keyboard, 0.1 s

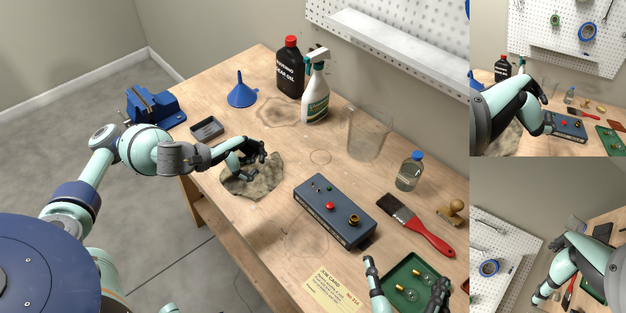R 217 599 236, 32 -7 94, 94 13 -31, 96, tips 15 -12 123, 21 106 124, 4 106 125, -13 107 122. L -4 669 530, 73 63 -27, -47 18 -86, 9, tips 17 -28 106, 18 -60 107, 6 -44 73, -10 -41 66. Camera 1779, -8 76 65, 99 10 0

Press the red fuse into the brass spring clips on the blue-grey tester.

L> d4 f21 s3 i1 e2 j3 x1 thumb 0 -3 0 middle -1 0 0 ring 0 -1 1
